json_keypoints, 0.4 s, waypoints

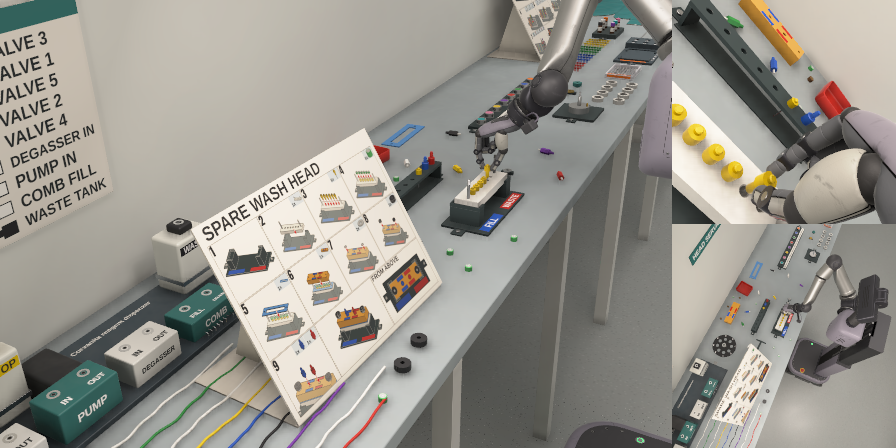R 423 -12 89, 6 4 -100, 100 1 6, 3, tips 13 28 104, 13 50 105, 6 37 55, -9 35 49. Base. Camera -110 1369 711, 49 -74 -45, -85 -53 -5
{"arm": {"points": [415.6, -16.6, 208.5, 411.7, -12.3, 88.1, 434.4, -12.1, 89.5], "thumb": [13.1, 28.3, 104.1], "index": [13.5, 50.0, 105.4], "middle": [5.6, 37.5, 55.1], "ring": [-8.7, 35.0, 49.1]}, "base": [0.0, 0.0, 0.000]}

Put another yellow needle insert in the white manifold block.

{"arm": {"points": [415.4, -16.2, 191.4, 413.0, -12.1, 71.1, 432.9, -11.9, 72.4], "thumb": [13.3, 32.8, 102.8], "index": [13.9, 45.5, 103.8], "middle": [5.5, 37.4, 54.2], "ring": [-8.7, 35.0, 49.2]}, "base": [-0.4, 0.3, 0.000]}
